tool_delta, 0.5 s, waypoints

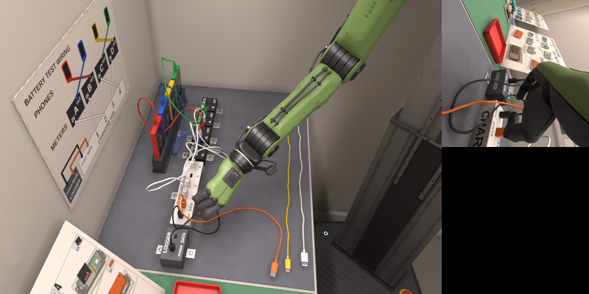R -55 746 508, -72 70 2, -23 -20 -95, 14, tips 17 26 106, 17 67 108, 6 44 74, -10 40 66. Base. Camera 824, 0 73 69, 100 0 0

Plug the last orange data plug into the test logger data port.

R540534449508543545501t500500500i500500500m500500500r500500500
